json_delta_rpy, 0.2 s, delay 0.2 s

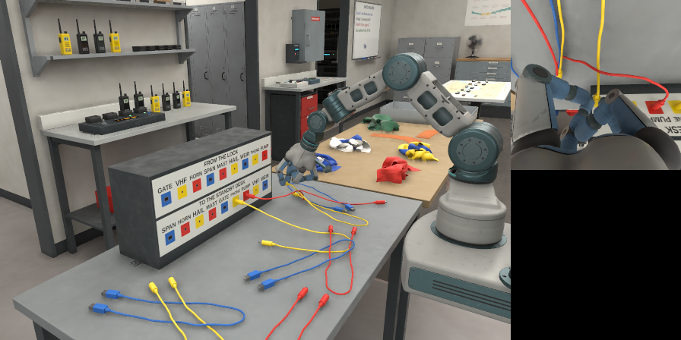R 637 -183 88, 45 -1 -89, 65 68 32, 25, tips 0 -25 127, -23 0 98, 0 19 156, -16 0 156. Base. Camera -8 963 571, 54 -78 -31, -83 -56 -2

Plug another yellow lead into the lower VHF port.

{"arm": {"position": {"x": -0.5, "y": 30.9, "z": 23.3}, "rotation": {"roll": -0.1, "pitch": 0.2, "yaw": 0.8}, "grip": 0.06}}
